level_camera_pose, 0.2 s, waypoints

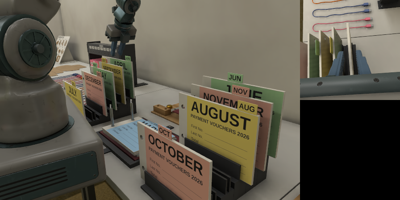R -145 113 1005, -32 84 44, 81 1 58, 25. Base. Camera 364, -1 31 95, 100 5 0
R464528501468584544581501558025 B500500500

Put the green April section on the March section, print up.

R464528501468584544581500558025
